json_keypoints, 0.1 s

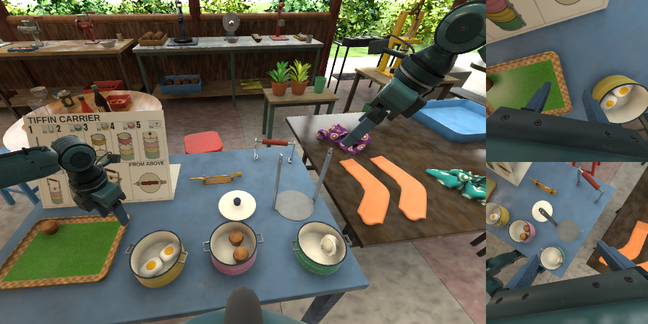R 508 -250 1150, 24 31 -92, 78 -63 -1, 110. L 446 345 917, -1 0 -100, -37 -93 1, 61. Base. Head 0 40. Camera 114 0 1386, 77 0 -64, 0 -100 0
{"right": {"points": [479.1, -286.6, 1260.0, 457.4, -208.6, 1150.1, 558.4, -290.4, 1149.0]}, "left": {"points": [447.9, 345.1, 1037.2, 431.4, 307.5, 917.4, 461.5, 382.4, 917.0]}, "base": [0.0, 0.0, 0.000], "head": [0.001, 0.698]}

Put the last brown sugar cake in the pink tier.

{"right": {"points": [479.4, -286.6, 1260.2, 457.7, -208.7, 1150.2, 558.7, -290.5, 1149.2]}, "left": {"points": [451.1, 396.5, 1036.5, 433.6, 360.0, 916.6, 465.7, 434.0, 916.5]}, "base": [0.1, 0.1, 0.000], "head": [0.003, 0.698]}
